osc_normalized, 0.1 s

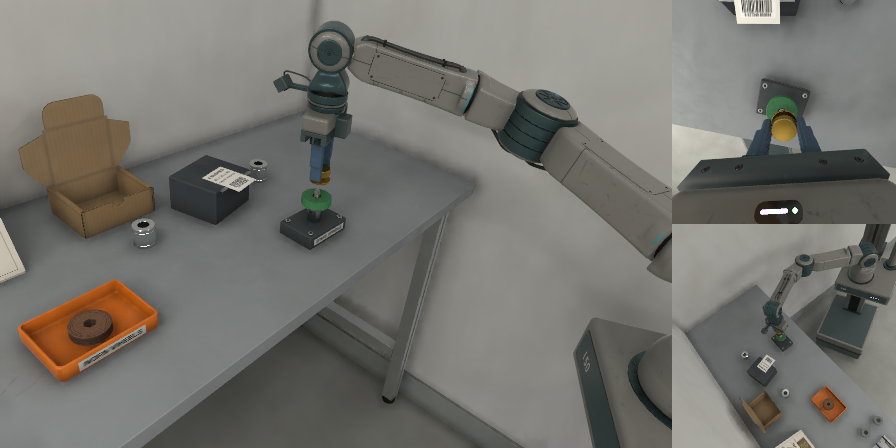R 660 -273 137, -1 -1 -100, -10 -100 1, 34. Camera 485 561 575, 13 -83 -54, -97 -23 12

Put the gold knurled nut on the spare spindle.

[0.000, 0.002, -0.025, 0.004, -0.002, 0.006, 0.55]
